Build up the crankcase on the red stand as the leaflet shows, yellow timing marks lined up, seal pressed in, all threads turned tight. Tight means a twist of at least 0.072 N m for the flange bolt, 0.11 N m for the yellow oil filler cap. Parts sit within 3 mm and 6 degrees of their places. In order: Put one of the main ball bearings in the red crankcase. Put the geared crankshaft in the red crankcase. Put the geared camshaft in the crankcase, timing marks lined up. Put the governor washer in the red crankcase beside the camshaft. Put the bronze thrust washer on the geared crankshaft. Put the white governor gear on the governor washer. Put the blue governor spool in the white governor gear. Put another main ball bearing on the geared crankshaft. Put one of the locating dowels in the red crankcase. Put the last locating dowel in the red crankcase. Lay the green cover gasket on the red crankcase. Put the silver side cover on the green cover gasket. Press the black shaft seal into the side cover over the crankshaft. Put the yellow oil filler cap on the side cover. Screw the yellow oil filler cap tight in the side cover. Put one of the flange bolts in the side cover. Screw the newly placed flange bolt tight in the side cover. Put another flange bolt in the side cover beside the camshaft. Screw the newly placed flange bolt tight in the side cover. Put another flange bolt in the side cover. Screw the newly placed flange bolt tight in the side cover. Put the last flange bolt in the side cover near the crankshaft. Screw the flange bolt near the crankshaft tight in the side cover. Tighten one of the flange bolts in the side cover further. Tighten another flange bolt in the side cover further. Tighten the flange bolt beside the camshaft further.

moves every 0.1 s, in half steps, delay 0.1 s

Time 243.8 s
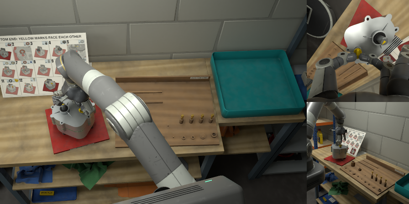C557 R442813442501600499432501573005t500485658i530623659m500513660r470625657e493705368

R501500498502602501500
R500500500500604500500
R500500500500604500500t500501499
R500500500500606500500
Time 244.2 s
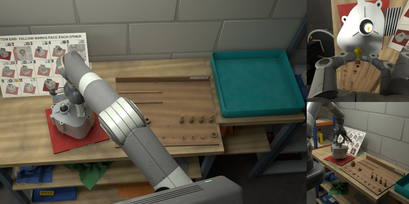C557 R442813442500600499503501600006t500484659i530623658m500514660r470625657e488706364

R500500500500606500500e469514477
R500500500500604500500m500499500
R500500500502604501500
R500500500500604500500t500502499
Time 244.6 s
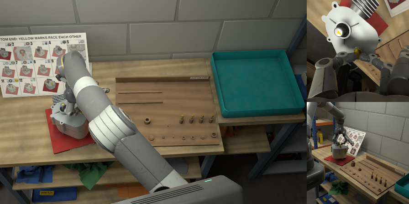C557 R442813442500600499575500566007t500484658i530623658m500514660r470625657e482709359

R502500499501604498500t500502498
R501502498501604498500m500498499
R501502498500604500500
R500500500500604500500t500502499
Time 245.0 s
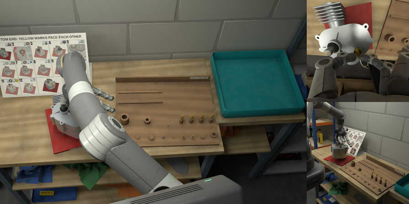C557 R442813442500600500600500491006t500484658i530623658m500514661r470625657e476713355

R502500501501604498500t500502499m500498499
R500498500501592498500
R500492500500528500500m500498499
R502486501500458500500
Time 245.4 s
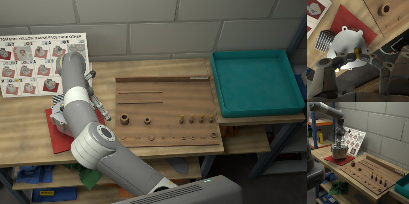C557 R442813442501600500571499429006t500485658i530623658m500514661r470625657e472717352

R502488501500418500500e520476510
R502494501499402502500t500500501m500500499e524476513
R500498500499398502500t500499501m500501500
R499498502500398500500
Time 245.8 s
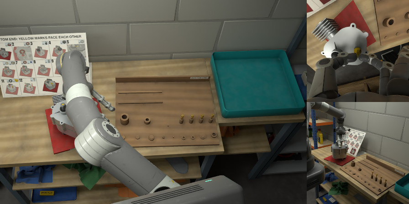C557 R442811442500600500599500485003t500486657i530623658m500512659r470625657e477712355

R500500500500398500500m500501501
R500500500500398500500
R500498500500398500500
R500498500500398500500
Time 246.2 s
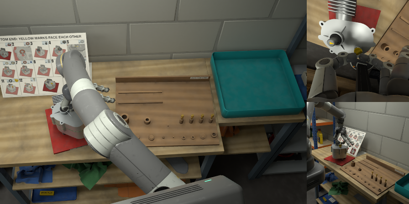C557 R442811442500600500580500560004t500485658i530623658m500513660r470625657e483707359

R500500500499398502500
R500500500498400501500
R500500500500400500500
R500500500500398500500
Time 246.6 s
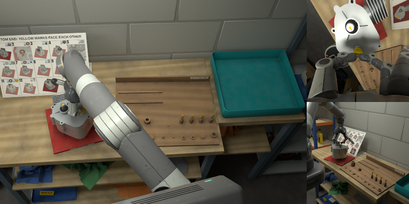C557 R442811442500600500513500599004t500485658i530623658m500513660r470625657e490705364

R501500498500398500500
R499498502500398500500e519496515
R500498500500398500500
R500500500500406500500
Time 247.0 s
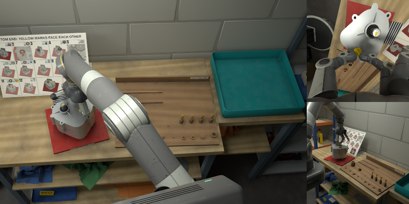C557 R442811442500600500438500579004t500485658i530623658m500513660r470625657e494703368

R502500501500442500500
hold
hold
hold
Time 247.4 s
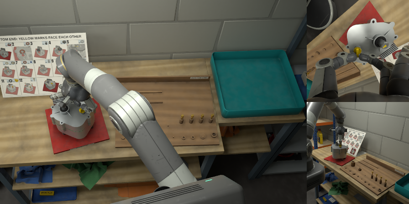C557 R442811442500600500415500552004t500485658i530623658m500513660r470625657e496703369

hold
R500508500498488499500
R501516498498484499500
R500512500500528500500
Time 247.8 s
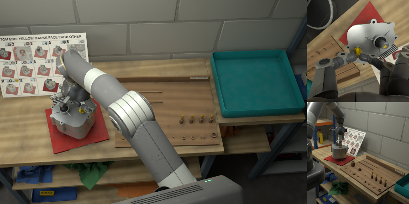C557 R442812442500600499412501547004t500485658i530623658m500513660r470625657e496704370

R500502500500578500500
R500498500500598500500
R500500500500602500500
R500500500500602500500
